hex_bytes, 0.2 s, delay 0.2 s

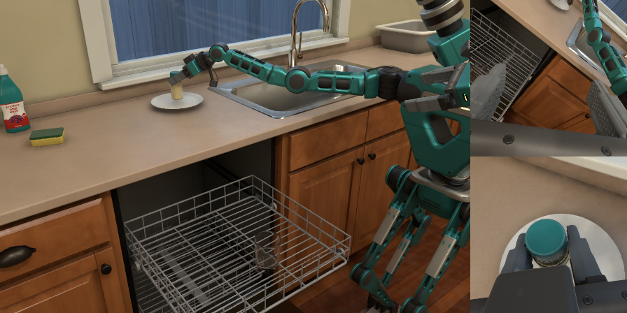R -237 423 1515, -83 52 21, 24 -1 97, 42. L 404 289 885, -65 36 67, 56 -36 74, 94. Camera 859, -1 45 90, 100 3 0

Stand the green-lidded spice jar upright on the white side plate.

79E7FD83B800800800A1D800800800800800800000
